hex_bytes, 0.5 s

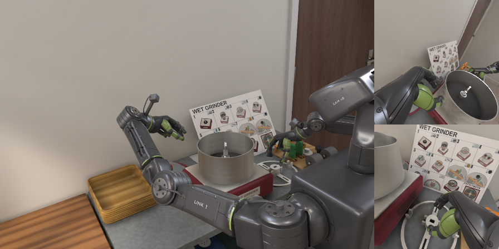R 322 666 1113, -37 90 -21, -50 0 87, 51, tips 14 14 124, 23 80 125, 6 80 125, -10 40 66, -22 38 59. L -60 483 1011, 74 67 -4, -4 -1 -100, 26, tips 15 -26 124, 24 -67 125, 6 -68 125, -10 -40 66, -21 -39 59. Base. Camera 748, -3 40 92, 100 8 0

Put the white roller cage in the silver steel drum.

7B380188E8008178177A88008008008008008008008008008008008008008008007EF7ED800800800800B95800800800800800800800800800800800800800800800800800800
